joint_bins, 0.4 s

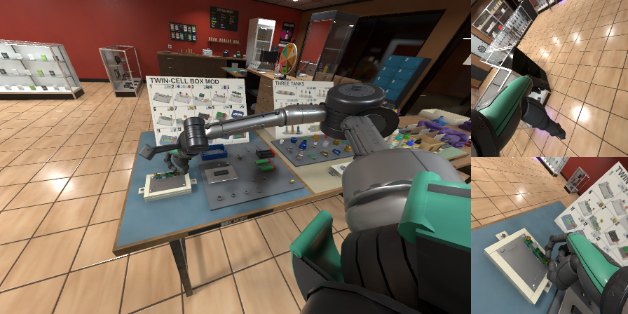R joints 121 58 -120 118 56 -59 75, 535 -194 36, 6 1 -100, 100 -4 6, 0, tips 10 38 106, 26 53 108, 7 44 73, -10 41 65, -21 40 59. L joints 109 68 -61 106 69 -112 58, 477 360 298, 0 0 -100, -85 -53 0, 96, tips 15 12 123, 21 -106 124, 4 -106 125, -13 -107 122, -28 -104 102. Torso joints 233. Base. Head -40 30. Camera 130 -58 400, 59 -56 -58, -64 -76 9

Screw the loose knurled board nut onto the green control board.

128 128 128 128 128 128 128 1 130 127 128 126 129 128 128 128 128 128 128 128 128 128 128 128 128 128 128 128 128 128 255 128 128 128 128 128 128 128 128 128 128 128 128 128 128 128 128 128 128 128 128 128
